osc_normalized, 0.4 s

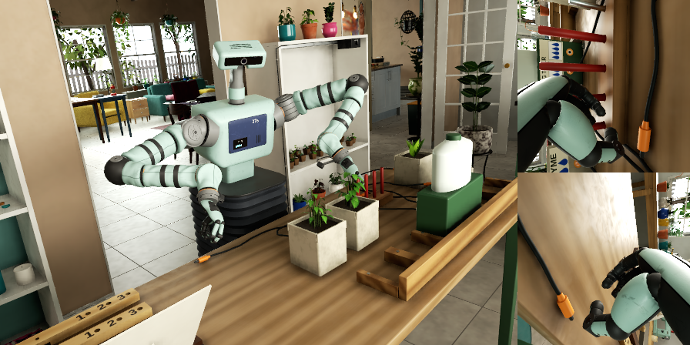R 453 -422 57, 0 -53 -85, 100 0 0, 11, tips 14 23 90, 15 56 92, 6 37 62. L 485 219 53, 24 49 -84, -90 44 0, 10, tips 14 -23 91, 14 -56 92, 5 -37 62. Base. Camera 1400 -915 564, -77 57 -29, 61 78 -9

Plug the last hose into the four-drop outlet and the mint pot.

[-0.029, -0.019, -0.086, -0.018, 0.002, -0.056, 0.72, 0.000, 0.000, 0.000, 0.000, 0.000, 0.000, 0.000, 0.000, 0.000, -0.011, 0.050, -0.063, 0.010, 0.002, 0.048, 0.73, 0.000, 0.000, 0.000, 0.000, 0.000, 0.000, 0.000, 0.000, 0.000, 0.000, 0.000, 0.000]
